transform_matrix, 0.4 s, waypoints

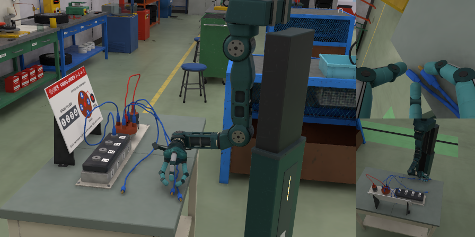R 173 265 900, -43 71 -56, 29 -48 -83, 32, tips 0 -24 152, 21 12 152, -21 12 152. Base. Camera -704 1374 1659, 57 -74 -34, -79 -62 3
matrix: 0.856 0.290 -0.427 0.173 0.516 -0.480 0.709 0.265 0.001 -0.828 -0.561 0.900; gripper: 0.032; thumb: 0.000 -0.024 0.152; index: 0.021 0.012 0.152; middle: -0.021 0.012 0.152
base: 0.000 0.000 0.000

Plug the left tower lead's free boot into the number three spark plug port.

matrix: 0.840 0.299 -0.453 0.169 0.543 -0.473 0.694 0.265 -0.007 -0.829 -0.560 0.884; thumb: 0.000 -0.023 0.152; index: 0.020 0.012 0.152
